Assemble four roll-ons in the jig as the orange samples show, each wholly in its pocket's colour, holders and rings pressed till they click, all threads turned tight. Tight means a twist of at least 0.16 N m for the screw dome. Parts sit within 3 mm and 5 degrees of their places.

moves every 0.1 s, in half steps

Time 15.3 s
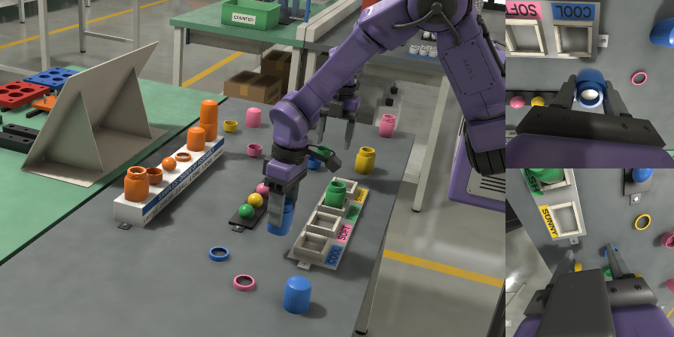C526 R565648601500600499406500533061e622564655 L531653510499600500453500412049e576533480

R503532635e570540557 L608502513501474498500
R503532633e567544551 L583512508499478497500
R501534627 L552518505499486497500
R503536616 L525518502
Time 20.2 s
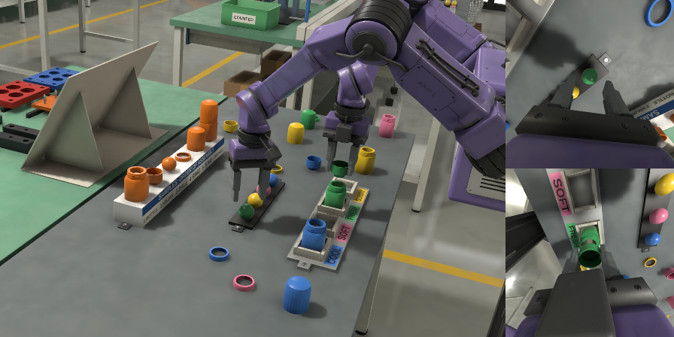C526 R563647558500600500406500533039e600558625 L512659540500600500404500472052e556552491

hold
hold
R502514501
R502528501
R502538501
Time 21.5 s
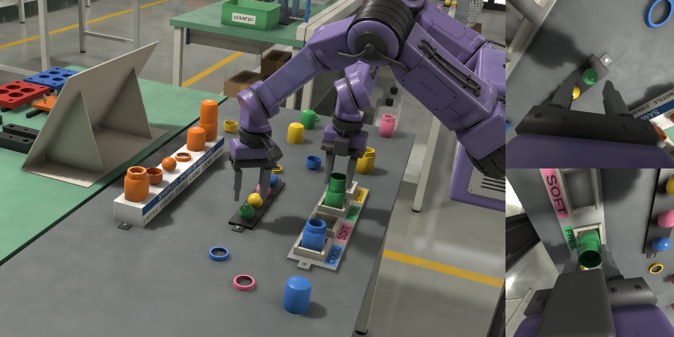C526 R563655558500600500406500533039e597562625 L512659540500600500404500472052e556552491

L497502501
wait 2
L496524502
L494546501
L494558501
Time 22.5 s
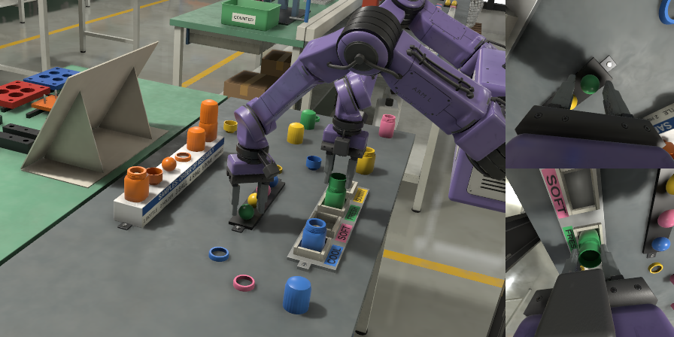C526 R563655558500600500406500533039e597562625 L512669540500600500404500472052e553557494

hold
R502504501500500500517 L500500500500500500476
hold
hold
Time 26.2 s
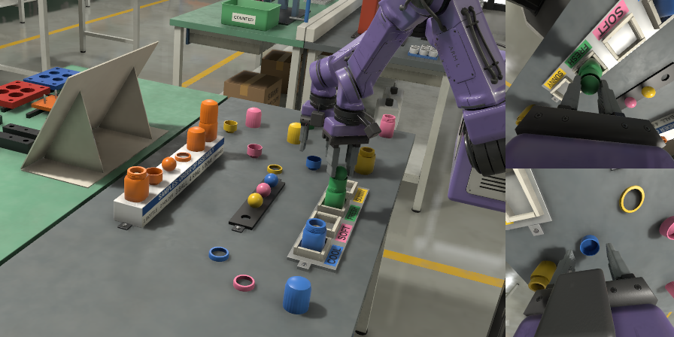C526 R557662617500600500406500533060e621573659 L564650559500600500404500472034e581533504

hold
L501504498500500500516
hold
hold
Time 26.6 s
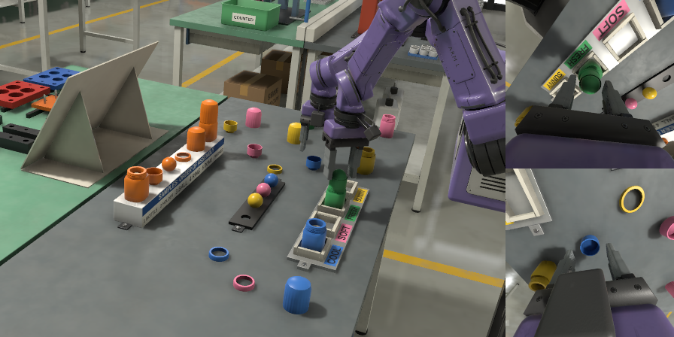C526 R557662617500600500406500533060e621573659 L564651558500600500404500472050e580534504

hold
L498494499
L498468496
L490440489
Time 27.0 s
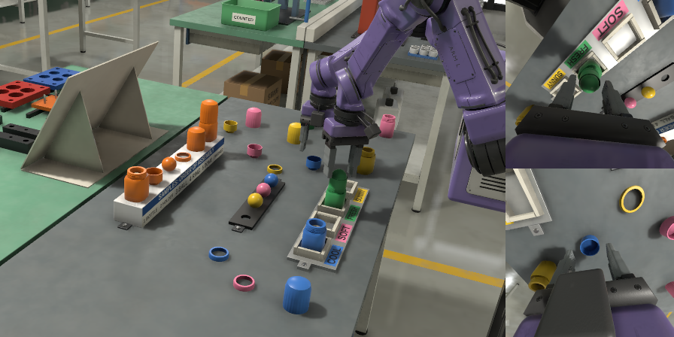C526 R557662617500600500406500533060e621573659 L564648558500600500404500472050e581533504

L471432460
L448442426500500500503
L428468397
L416492384
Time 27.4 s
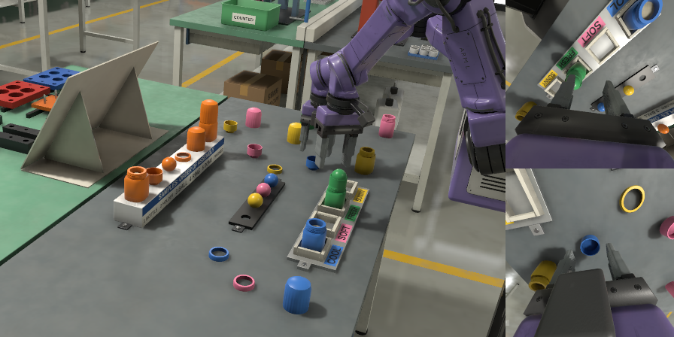C526 R557662617500600500406500533060e621573659 L555640547500600500404500472053e582530491

L412508379e476510408
L411516376e474518412
L411518376499500502500e476522415
L412520374e478524419
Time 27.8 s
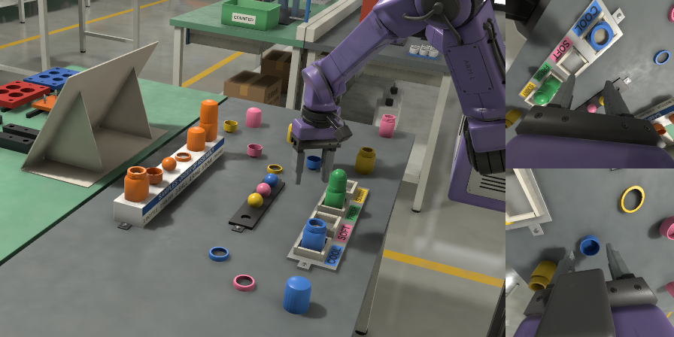C526 R557662617500600500406500533060e621573659 L541642528501600501404501472053e577532476

L411520376e480528423
L411520376e481532426
L411520376e482536429
L411520376e484538433
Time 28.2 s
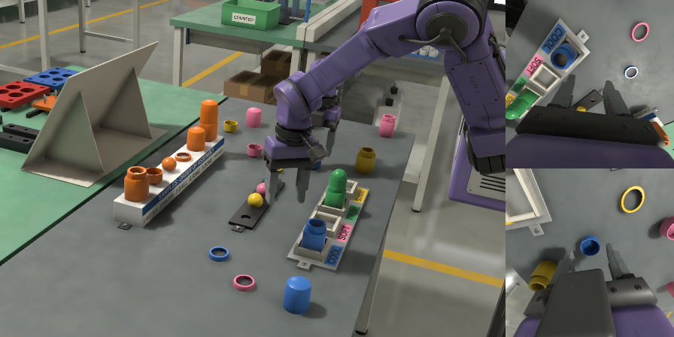C526 R557662617500600500406500533060e621573659 L527645509500600501404501472053e574537464

L410520373e483542437
L411522376e483544441
L415524381e481546448
L419526389e479546455
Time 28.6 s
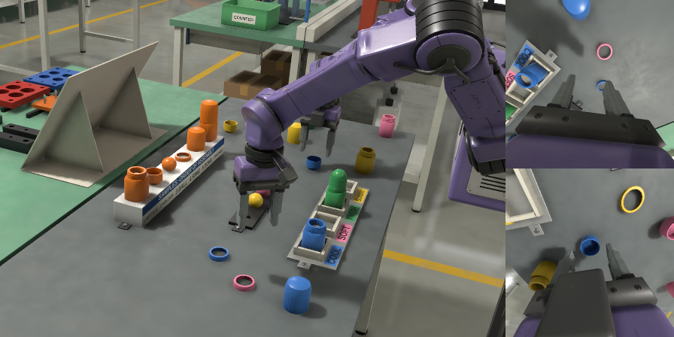C526 R557662617500600500406500533060e621573659 L513648490500600501404501472053e572544453

L434530407e478544467
L448534429
L469532456
L484526478
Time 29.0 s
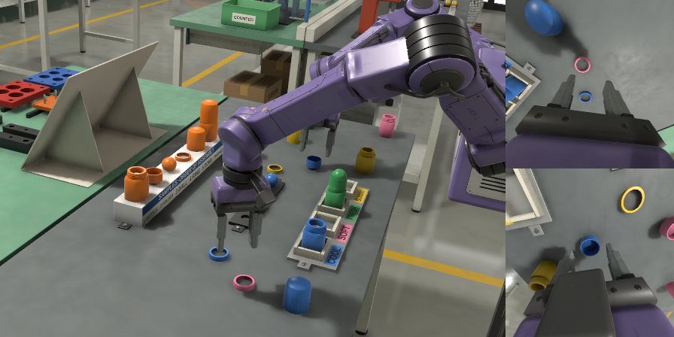C526 R557662617500600500406500533060e621573659 L506653479500600500404500472053e568551449

hold
hold
hold
hold
R501522498
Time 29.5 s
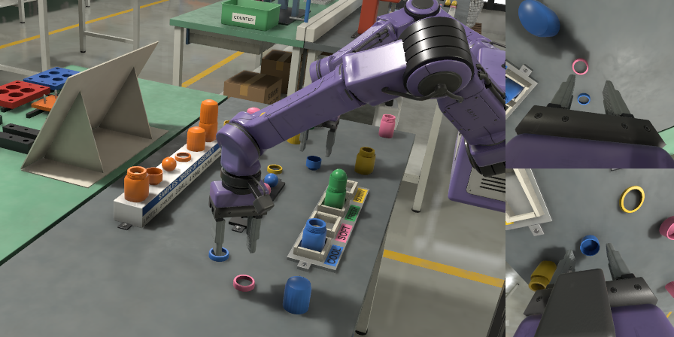C526 R557662617500600500406500533060e621573659 L505654478500600500404500472053e567551449

R503544499
R503558499
R500552500
R500536500
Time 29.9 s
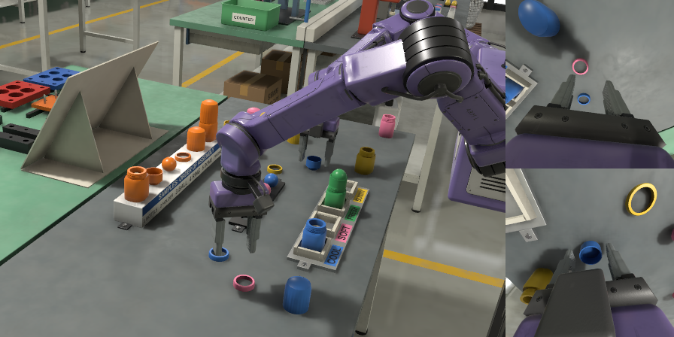C526 R557670617500600500406500533060e619576658 L505655479500600500404500472053e567551449

L500500500
hold
hold
hold
R500500500500500500467
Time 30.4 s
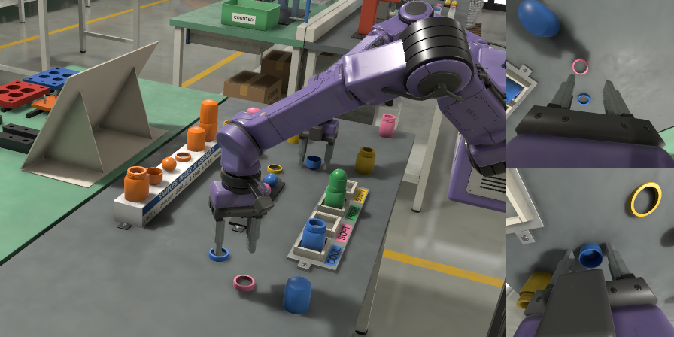C526 R557671617500600500406500533060e618577658 L505655479500600500404500472053e567551449

hold
hold
hold
R498486492
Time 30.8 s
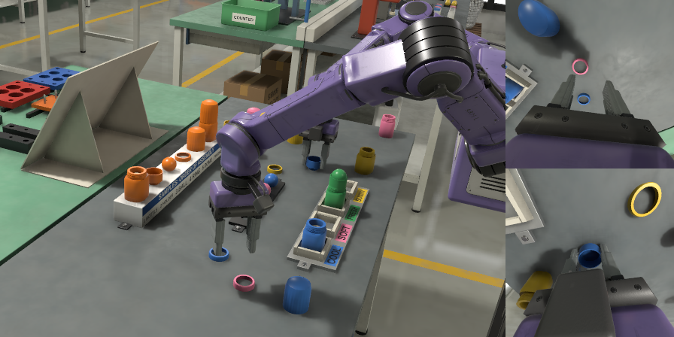C526 R557671617500600500406500533040e618577658 L505655479500600500404500472053e567551449

R496464476
R490444446e482472479
R484438414e464468463
R478440386e448466445
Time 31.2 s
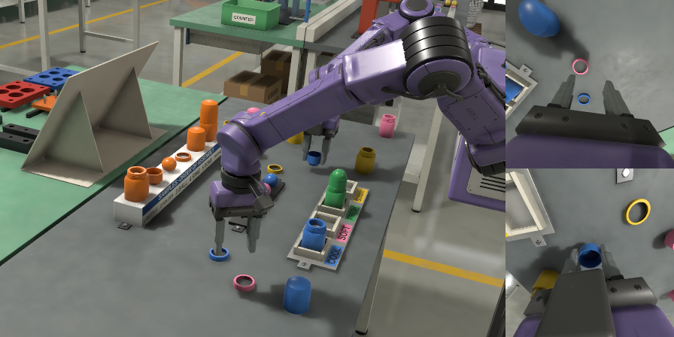C526 R556665610500600500406500533040e616573656 L505654479500600500404500472053e567551449

R476446371e437466431
R475452365e435468420
R475454362e437470414
R476456363e441474410
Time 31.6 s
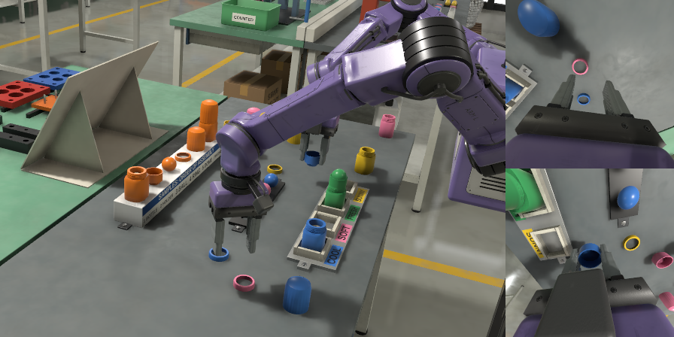C526 R552657592500600501406500533040e606568644 L505655479500600500404500472053e567551449

R476456363e445478405
R476456363e450482401
R475454362e453488399
R475454362
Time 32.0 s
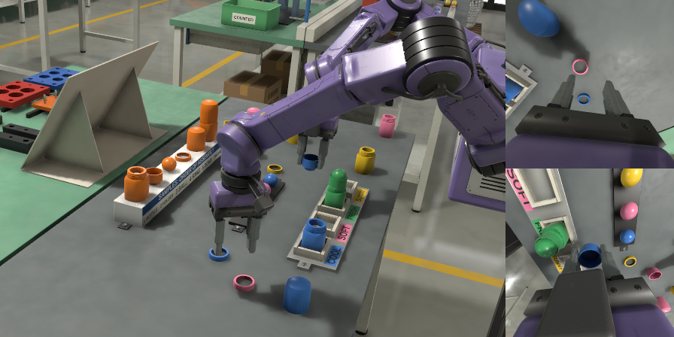C526 R548650571500600501406500533040e597565628 L505655479500600500404500472053e567551449

R475454362
R475456362
R475458362e475506384
R475462365e479516384
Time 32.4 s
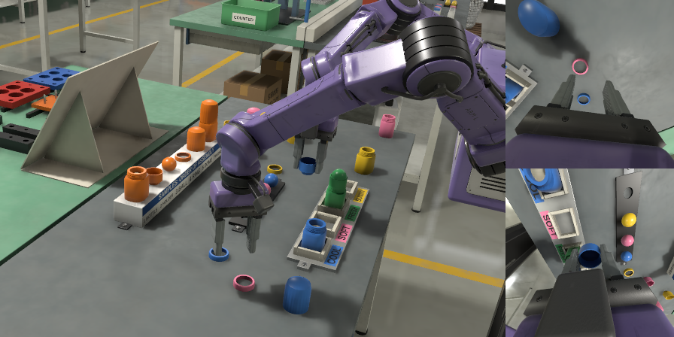C526 R543642546500600501406500533040e592564610 L505655479500600500404500472053e567551449

R477472369
R482488388
R485512412e491538418
R491526444e491540451
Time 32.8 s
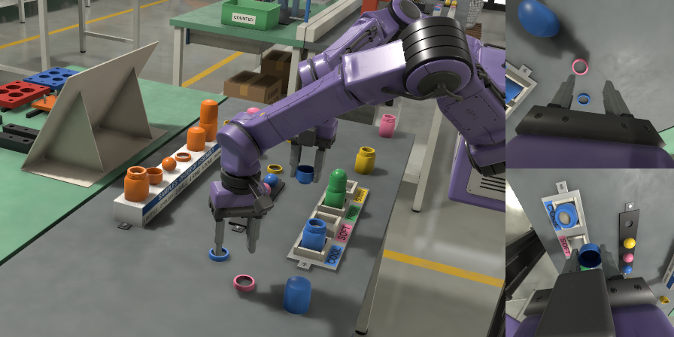C526 R540639529500600501406500533040e590568592 L505655478500600500404500472053e567551449

R494530472e490538479
R497522491e492528497
R498512499e495516504
Re498508503
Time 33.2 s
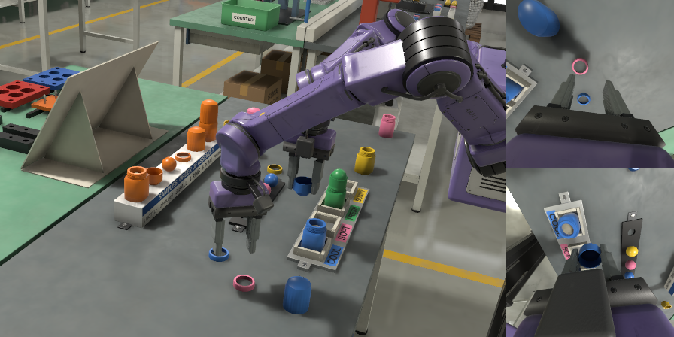C526 R539643524500600500406500533040e588573590 L505655479500600500404500472053e567551449

hold
hold
Re495512504
Re490532515
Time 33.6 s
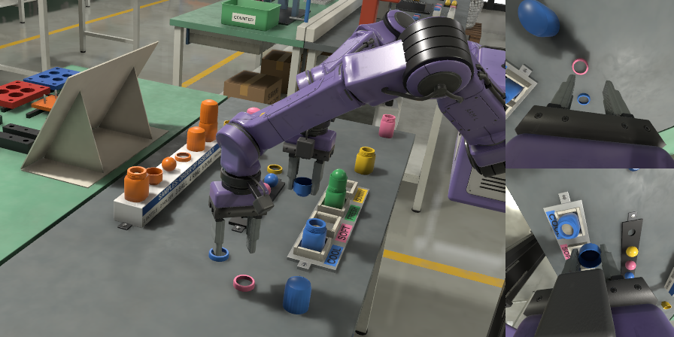C526 R539643524500600500406500533040e588574590 L505655478500600500404500472053e567551449

Re484556521
Re483570520
Re486574517
R499500502500500500500e490580512
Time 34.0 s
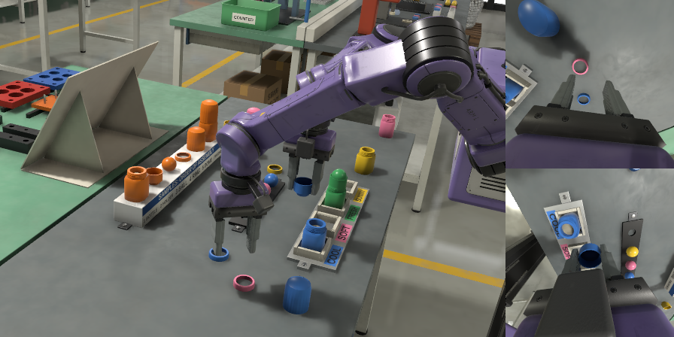C526 R539643524500600500406500533040e586583593 L505655479500600500404500472053e567551449

Re495564508
hold
hold
R500500500
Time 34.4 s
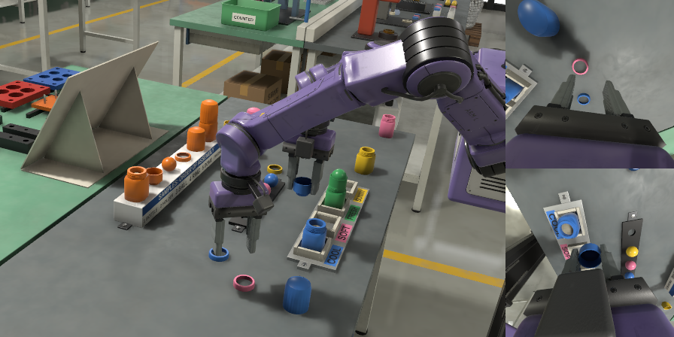C526 R539643524500600500406500533040e585591594 L505655479500600500404500472053e567552449

hold
hold
B498500504
B493500516
B486500531
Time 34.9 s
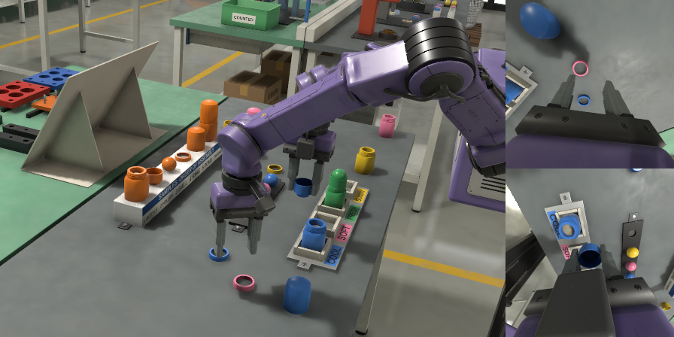C526 R539644523500600500405500533040e585591593 L506655478500600500404500471053e570552447

R505498496 L505498496 B483499538
L506498494 B486500530
hold
hold
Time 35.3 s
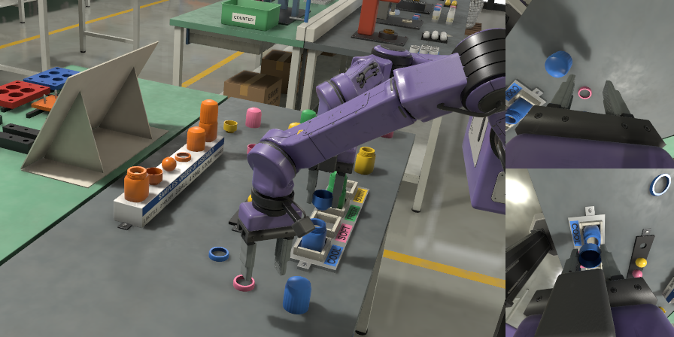C526 R548643510499600501403499524040e586591585 L518654462499600501407500463053e582552439

L492502509
hold
hold
hold
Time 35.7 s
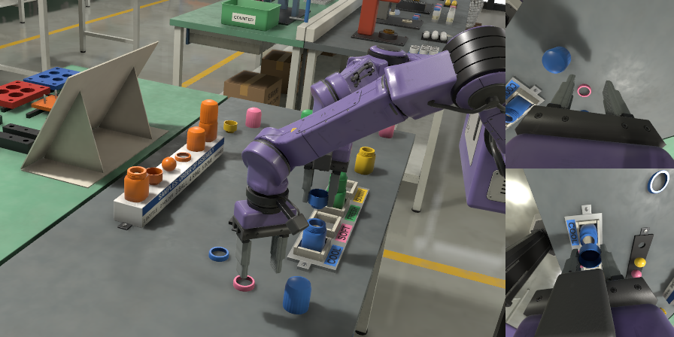C526 R546644512500600500403500524040e586591586 L517655464500600500407500463053e581552440

hold
hold
hold
L500500500
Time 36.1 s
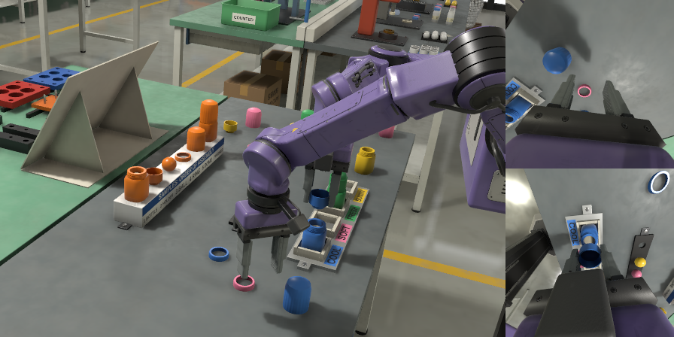C526 R546644512500600500403500524040e586591585 L517655464500600500407500463053e582552440

hold
hold
R499500502
hold
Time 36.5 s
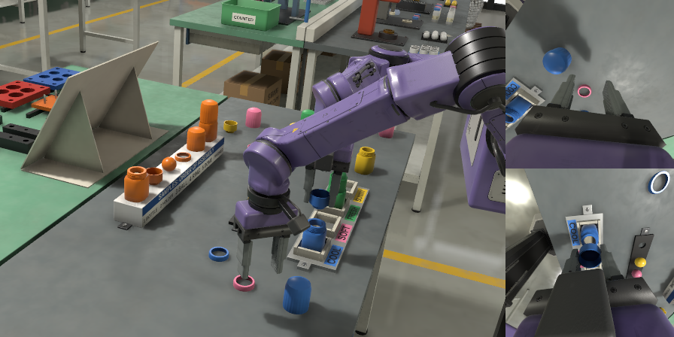C526 R546644511500600500403500524040e586591585 L517655463500600500407500463053e582552440

R503510502
R505520503
R507524504
R503520502
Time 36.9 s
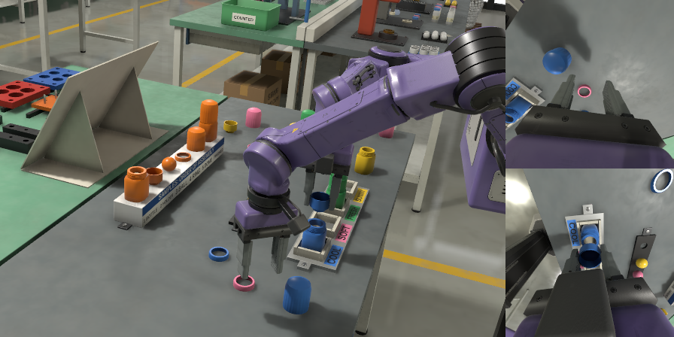C526 R547646512500600500403500524040e586592586 L517655463500600500407500463053e581552440

R502512501
hold
hold
hold
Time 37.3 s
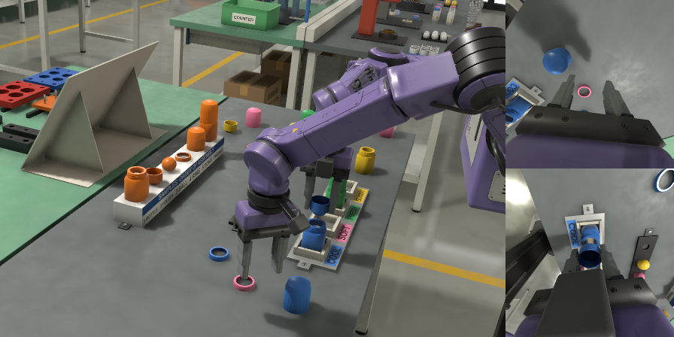C526 R547647512500600500403500524040e586593586 L517655463500600500407500463053e581552440

R499502502
hold
hold
hold
R502500501
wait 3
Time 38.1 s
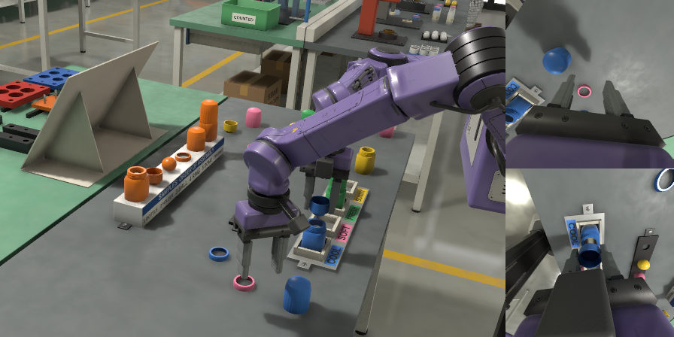C526 R547648512500600500403500524040e586593587 L517655463500600500407500463053e581552440

R499514497
R499528497
R499536497
R499536497e500526496
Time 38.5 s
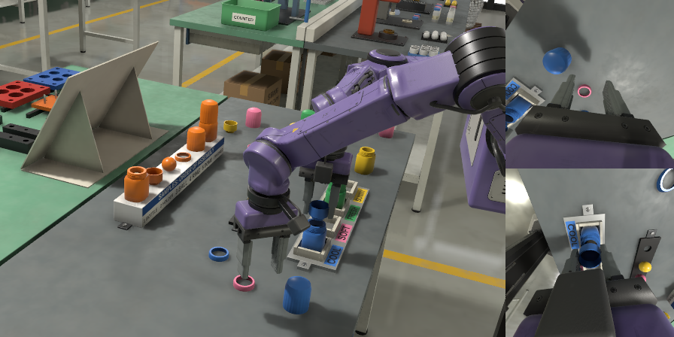C526 R547651512500600500403500524040e586594586 L517655463500600500407500463053e581552440

R501534498
R500534500
R500530500
R500526500
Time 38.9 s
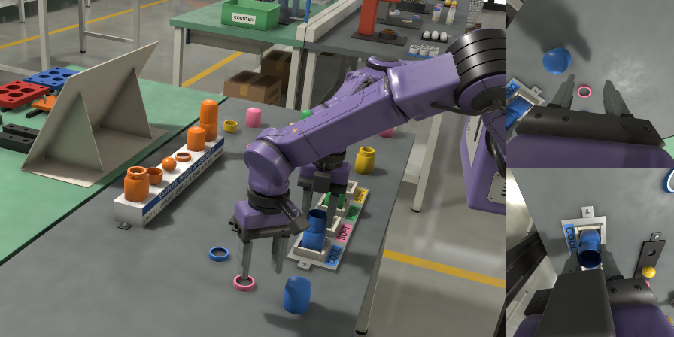C526 R547655511500600500403500524040e586597586 L517655463500600500407500463053e582552440

R502526501
hold
hold
hold
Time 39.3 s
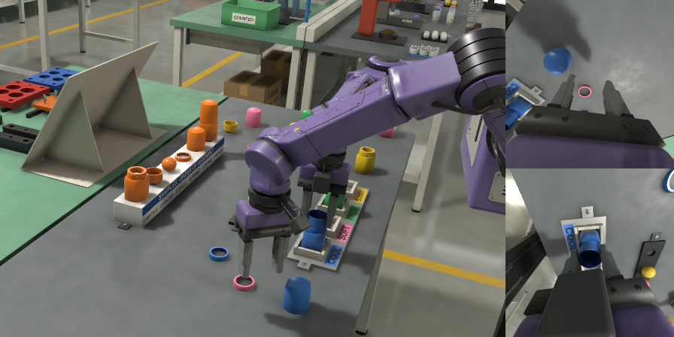C526 R547656511499600500403499524040e586597586 L517654463500600500407500463053e582552440

hold
R502514501
R502504501499500497517
R502502501
hold
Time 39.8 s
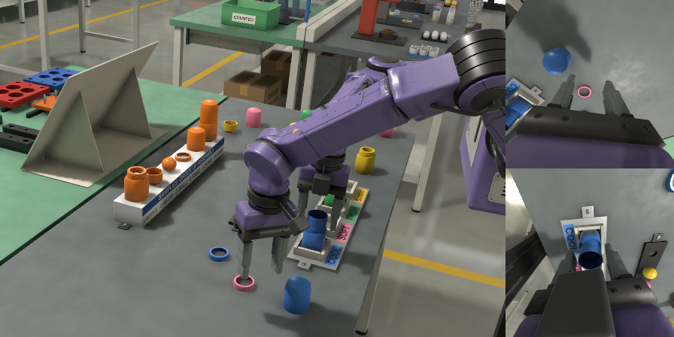C526 R547657512500600500403500524057e586598586 L517655463500600500407500463053e582552440

hold
R502490501
R502468501
R501438506e500470512
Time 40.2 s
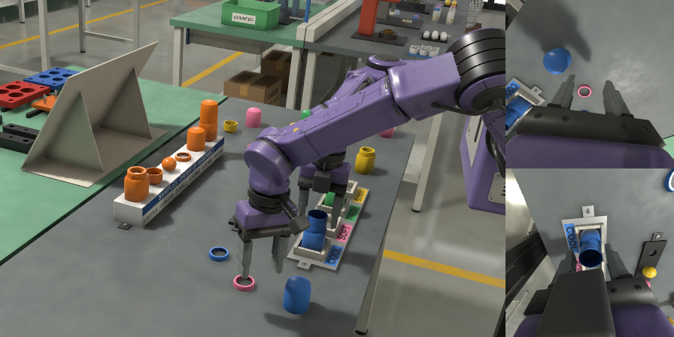C526 R547655512500600500403500524057e586597586 L517654463500600500407500463053e582552440

R512414529e495458537
R524408558500500500509e493454569 L501500506
R539428591e496460607 L504500534
R547454616e504470634 L506500568
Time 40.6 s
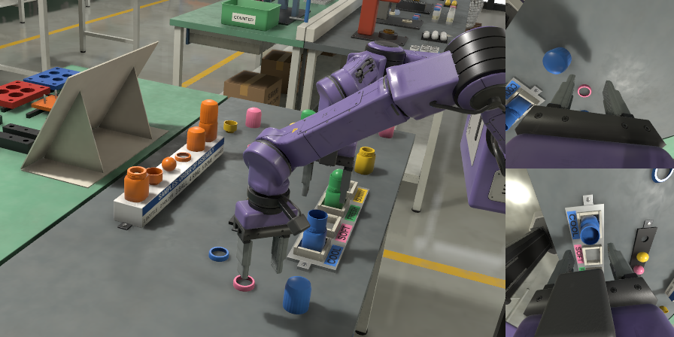C526 R550642518500600500403500524066e585590595 L517655464500600500407500463053e581551440

R552482629500498500500e514484645 L508500605
R555498636e524494644 L511498631
R559506638e535500641 L514498645
R559508638e545500636 L513498649
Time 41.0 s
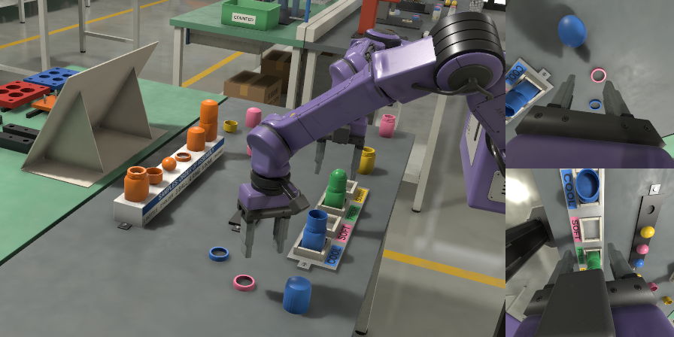C526 R558639539499600499403499524066e588588618 L518655482500600500407500463053e577549450

R559510638e556506634 L512500651
R559510638e567510629 L512502651
R559510638e577512621 L512500651
R559510638e589510617 L514500652
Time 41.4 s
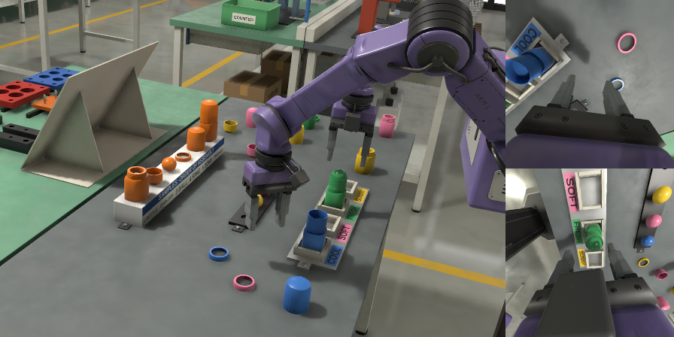C526 R567641560499600499403499524066e598589639 L520655506500600499407500463053e572547466

R557510637501498498500e601512613 L514500652
R558510635e611516605 L514500652
R558510635e624514599 L512500651
R557510637e635516589 L512500651
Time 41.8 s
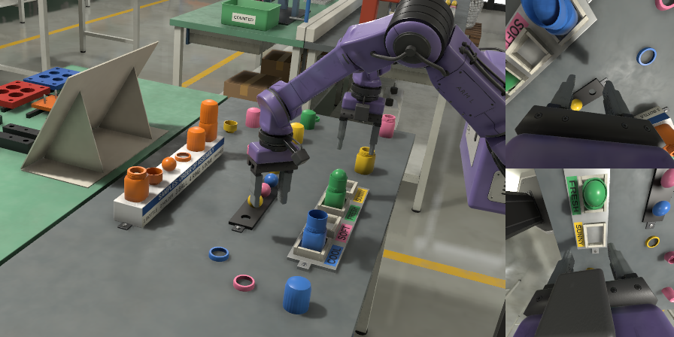C526 R576642581499600499403500523066e615592656 L522655530500600499407500463053e569549482

R556512638e644512576 L512500651
R556510638e651514564 L512500651
R556510638503498499500 L512500651
R556510638 L513500649
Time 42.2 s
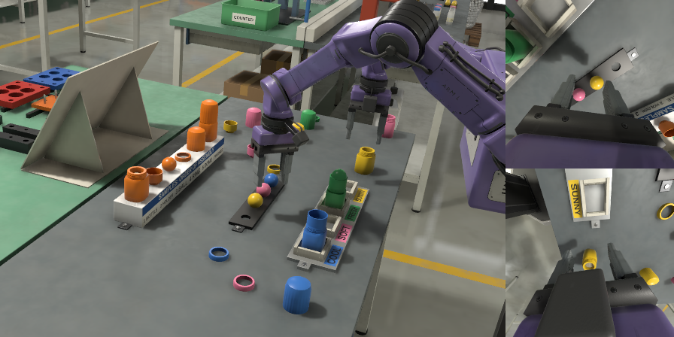C526 R585644603499600499403500523066e639594668 L524655554500600500407500463053e568555499

R554510637 L512502643
R554510637 L512506634
R557510637 L509516611
R560510636 L508524584e502562556
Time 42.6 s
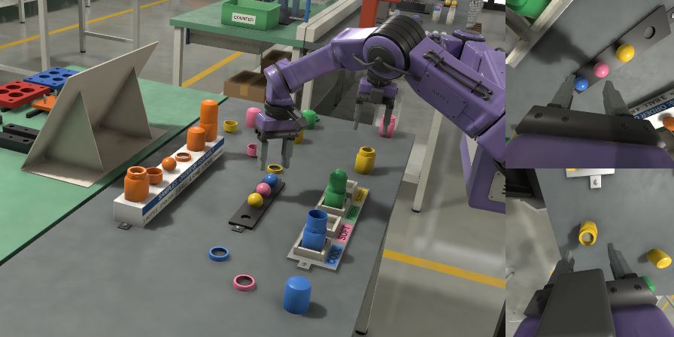C526 R592645622499600499402499522066e664594670 L526655574500600500407500463053e570564514

R561510634 L505526551e495550530
R562510633501498498500 L501522524e491534511
R561508634 L497514508e493518500
R563508635e593496460 L497508501
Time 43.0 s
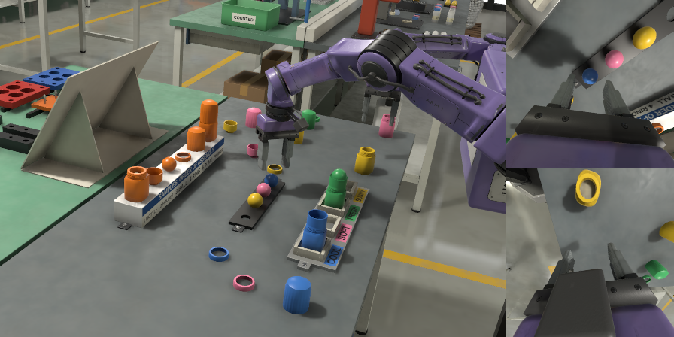C526 R603646645500600499402500521066e684594665 L527659582500600500407500463053e569571518

R560508636e576496463
R560510636e562494466
R558510635e549498472
R558510635e538502477
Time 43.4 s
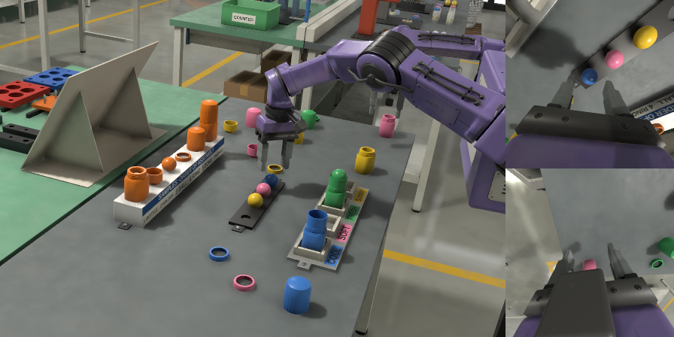C526 R612648667500600499402500521066e696593660 L527660582500600500407500463053e569571517

R555512628e526508486
R552514619503498499500
R543522596
R531528574
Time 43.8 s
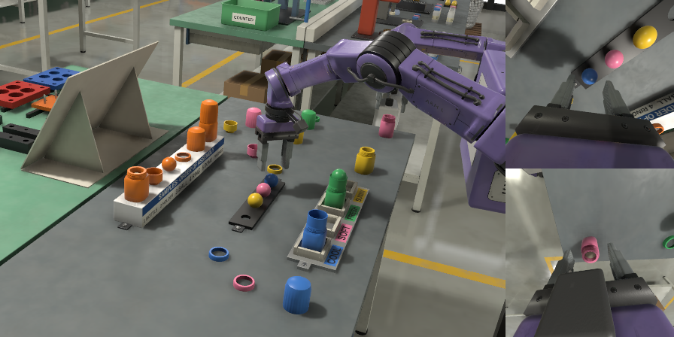C526 R620650686500600499402500520066e699594657 L527660582500600500407500463053e569571517

R518528545
R509524523
hold
hold
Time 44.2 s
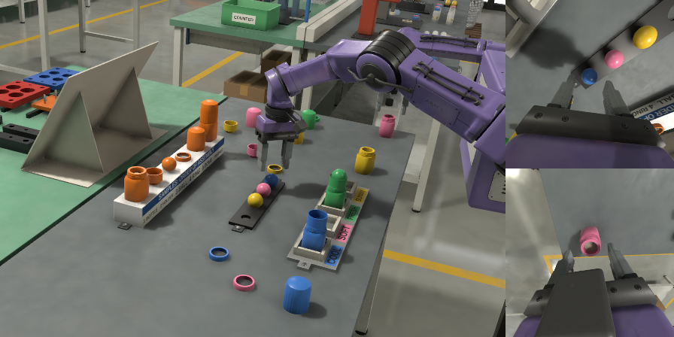C526 R623654692500600500402500520066e699595657 L527660582500600500407500463053e569571517

R500502500
hold
hold
L500522500
L500544500
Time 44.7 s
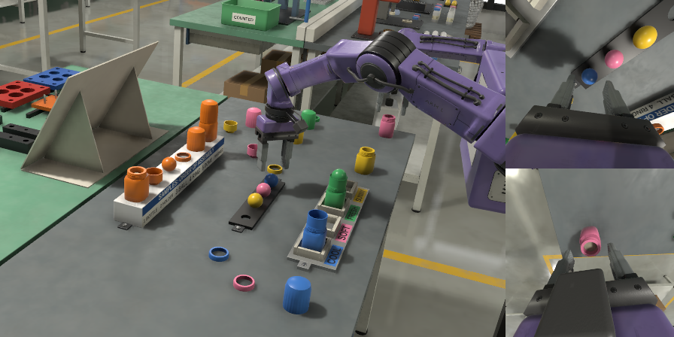C526 R623655692500600500402500520066e699595657 L527660582500600500407500463053e569572517

L500556500
L499552502
L499534502
L500518500
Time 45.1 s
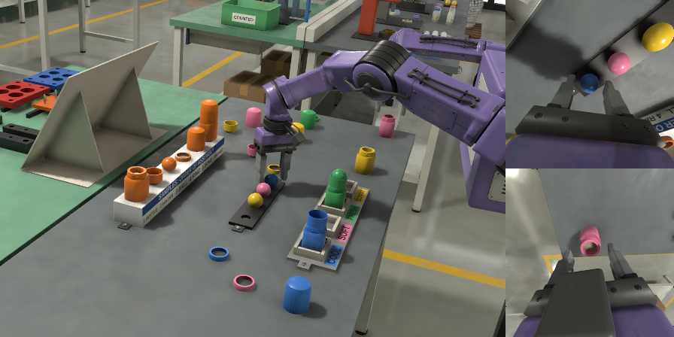C526 R623655692500600500402500520066e699595657 L527668582500600500407500463053e568577519

hold
hold
hold
L500500500500500500475
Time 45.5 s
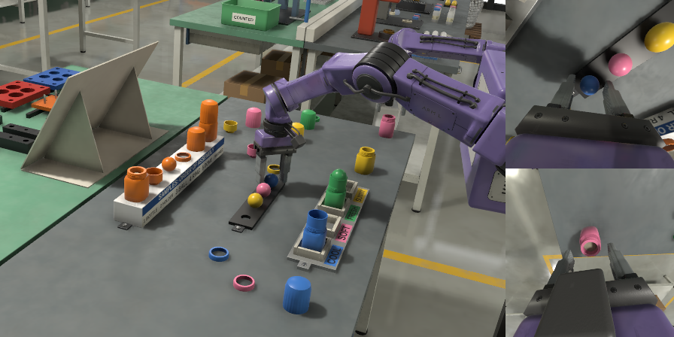C526 R623655692500600500402500520066e699595657 L527669582500600500407500463053e568577519

hold
hold
hold
L500494500
L502470497500500500494
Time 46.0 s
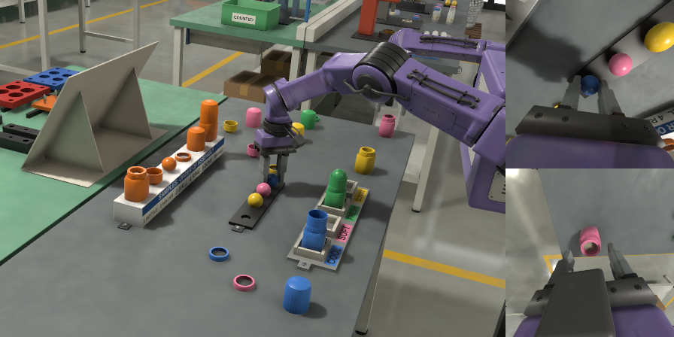C526 R623655692500600500402500520066e699595657 L527669582500600500407500463034e568577519

L504442491
L509418468
L516408441
L523416413
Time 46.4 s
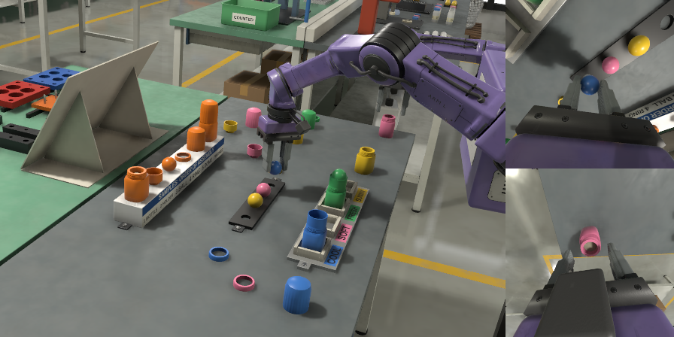C526 R623655692500600500402500520066e699595657 L528657577499600500407499463034e569567515

L532430392e509398406
L535448380
L538458375
L537466372
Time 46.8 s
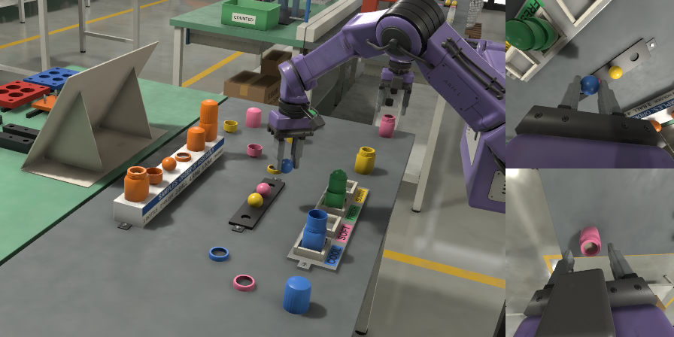C526 R623655692500600500402500520066e699595657 L533648559499600501407499463034e571551499

L538468370
L538468370
L538468370
L538468370e544458391
